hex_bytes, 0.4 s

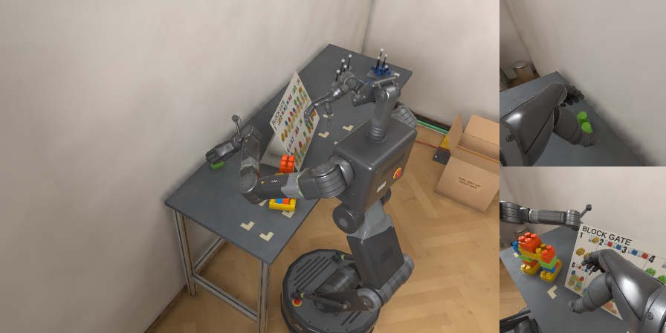R 307 1300 1523, -11 84 -53, -99 -2 17, 80, tips 15 -1 124, 21 94 125, 4 94 125, -13 95 122, -28 96 107. L -149 1449 1485, -34 80 49, 82 0 58, 80, tips 16 1 125, 21 -94 126, 4 -94 126, -13 -95 121, -27 -92 108. Base. Camera 1540, 0 72 69, 100 0 0

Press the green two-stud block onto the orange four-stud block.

7717B57CA8008008002AB80080080080080080080080080080080080080080080080080080080080080029F800800800800800800800800800800800800800800800800800800
